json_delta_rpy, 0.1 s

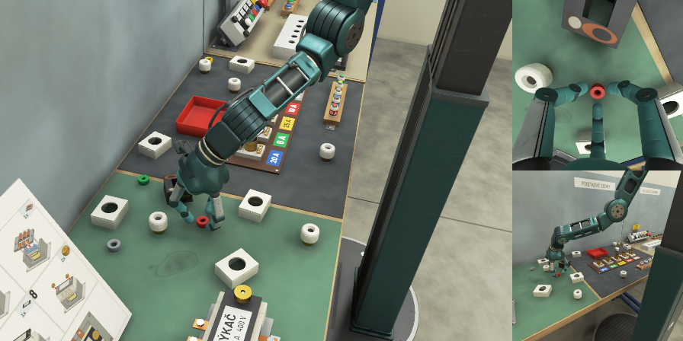R 333 343 23, -1 0 -100, -94 -33 1, 36, tips 0 -27 152, 23 13 152, -23 13 152. Base. Camera 117 1059 749, 13 -77 -62, -97 -22 8

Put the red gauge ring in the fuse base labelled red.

{"arm": {"position": {"x": 0.0, "y": 0.1, "z": -2.6}}}
